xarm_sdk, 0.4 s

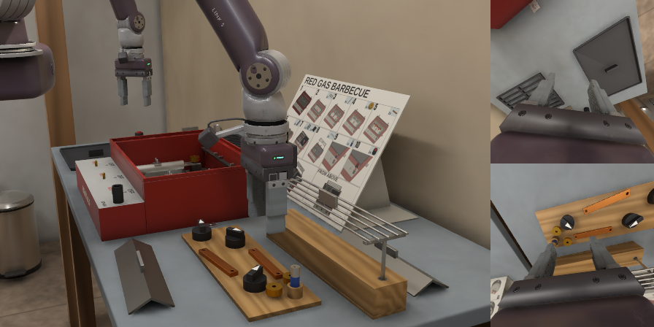R 413 -492 121, 0 0 -100, 4 100 0, 64. L 399 380 178, -1 -1 -100, -77 64 0, 64. Base. Camera 67 -1245 439, 37 89 -27, 92 -39 -2
right.set_servo_cartesian([413.2, -492.2, 121.2, 179.9, -0.1, 177.7])
right.set_gripper_position(583)
left.set_servo_cartesian([399.1, 379.8, 178.4, 179.8, -0.5, -129.4])
left.set_gripper_position(579)
base.move(0.0, 0.0, 0.0)

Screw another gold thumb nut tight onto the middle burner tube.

right.set_servo_cartesian([408.9, -518.1, 114.2, 179.8, -0.4, 143.4])
left.set_servo_cartesian([399.2, 379.6, 178.4, 179.9, -0.5, -129.4])
base.move(0.2, -0.2, 0.0)
